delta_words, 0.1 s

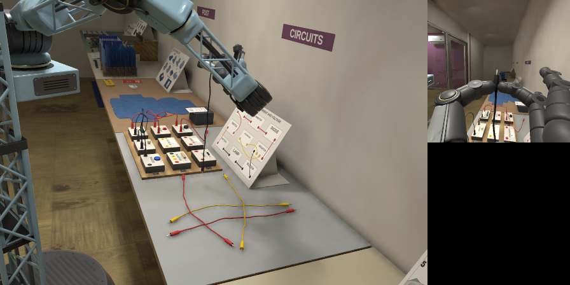R 15 204 1233, -44 -26 86, 89 2 46, 3, tips 0 -19 159, 30 93 177, 0 8 162, -30 93 177. Base. Camera 712, 3 39 92, 100 -8 0

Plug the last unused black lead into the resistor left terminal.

R right 0 close 3t500509494i500500500m500486490r500500500 B500500500
